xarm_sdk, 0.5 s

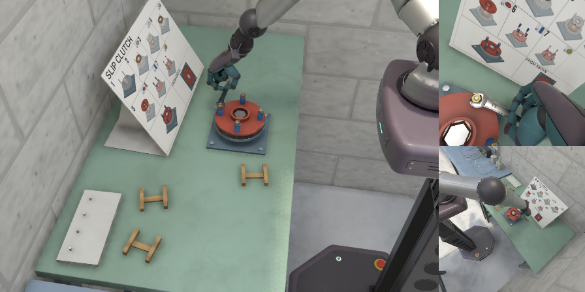R 526 -268 950, -21 9 -97, 96 -16 -22, 0, tips 18 40 103, 19 57 108, 7 45 62, -10 43 56, -22 42 51. Base. Camera 360 815 1875, 12 -68 -73, -99 -17 0
arm.set_servo_cartesian([525.5, -267.8, 949.5, -167.3, -3.2, 79.9])
arm.set_gripper_position(0)
arm.move_thumb(18.5, 40.1, 103.4)
arm.move_index(19.2, 56.6, 108.1)
arm.move_middle(6.6, 45.2, 62.3)
arm.move_ring(-10.1, 43.1, 56.0)
arm.move_little(-21.9, 42.1, 50.9)
base.move(0.0, 0.0, 0.0)

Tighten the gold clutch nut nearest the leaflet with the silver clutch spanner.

arm.set_servo_cartesian([521.7, -267.3, 949.7, -167.3, -3.2, 77.9])
arm.move_thumb(18.3, 39.6, 104.1)
arm.move_index(19.8, 52.5, 105.4)
arm.move_ring(-10.6, 42.6, 56.6)
arm.move_little(-21.5, 42.1, 50.8)
